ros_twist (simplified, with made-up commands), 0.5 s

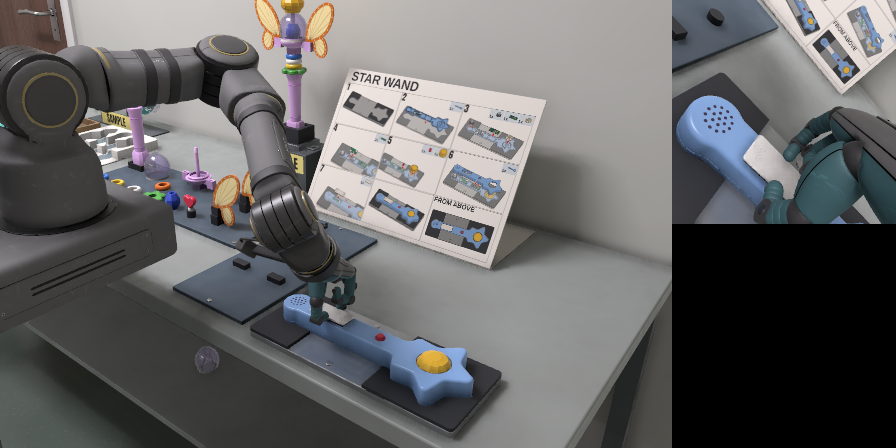R 265 -307 32, -2 -1 -100, 100 -1 -2, 13, tips 14 22 90, 15 57 91, 5 38 54. Base. Camera -319 -774 527, 71 56 -43, 62 -78 0

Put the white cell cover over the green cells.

twist: {linear: {x: -0.001, y: 0.001, z: -0.001}, angular: {x: 0.00, y: 0.00, z: 0.00}}
gripper: {position: 0.012}
thumb: {thumb_x: 0.000, thumb_y: -0.006, thumb_z: 0.003}
index: {index_x: -0.001, index_y: 0.005, index_z: 0.002}
middle: {middle_x: 0.000, middle_y: 0.000, middle_z: 0.000}
cmd_vel: {linear: {x: 0.000, y: 0.000}, angular: {z: 0.000}}
